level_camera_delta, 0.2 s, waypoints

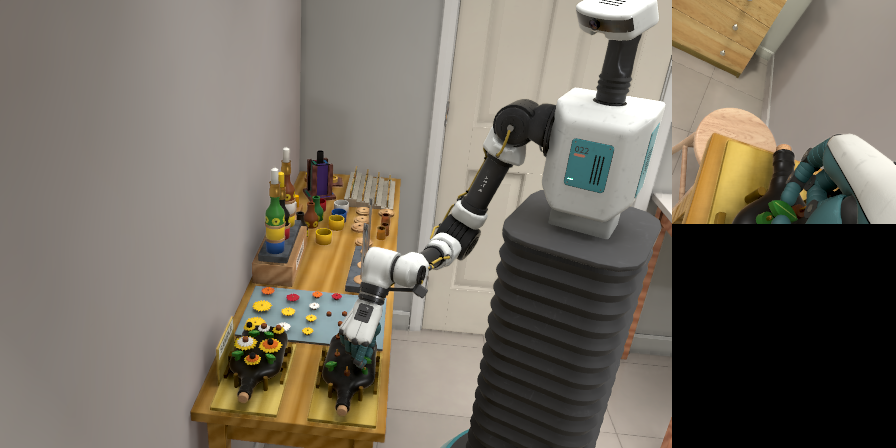R 96 897 1113, 1 100 0, -45 0 -89, 2, tips 18 34 107, 19 58 108, 6 45 63, -11 43 56, -22 42 51. Base. Camera 977, 2 45 89, 100 -4 0

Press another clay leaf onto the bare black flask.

R501499500500499500498t501505498i501495498m500500500r501500500l501499500 B499500500
